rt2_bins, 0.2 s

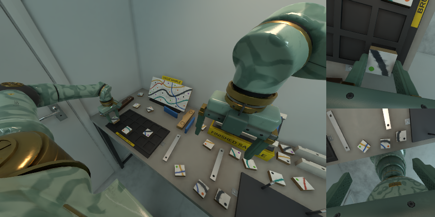R 347 24 308, 0 0 -100, 0 -100 0, 110. L 355 605 50, -1 -1 -100, -100 -1 1, 45. Base. Head 36 39. Camera 128 50 548, 63 45 -63, 58 -81 0

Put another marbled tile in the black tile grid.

0 128 128 128 128 128 128 0 127 128 124 128 128 128 174 128 128 128 128 128
